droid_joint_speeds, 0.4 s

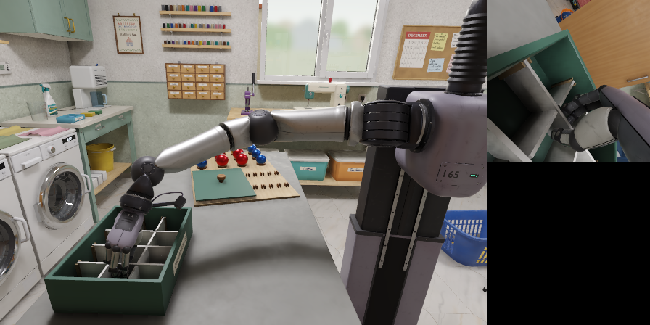R joints 110 101 54 52 -48 -46 -76, 317 -687 922, 5 -21 -98, 100 9 3, 12, tips 12 27 105, 20 52 106, 5 51 105, -9 34 55. Torso joints 823. Base. Camera 721 -385 1315, -93 -14 -34, -15 99 2

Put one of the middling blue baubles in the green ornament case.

[-0.12, 0.11, 0.68, 0.17, -0.58, -0.34, 0.37, 0.84, 0.000, 0.000, 0.000, 0.000, 0.000, 0.000, 0.000, 0.000, 0.000, 0.000, 0.000, 0.000, 0.000, 0.000, 0.000, 0.000]
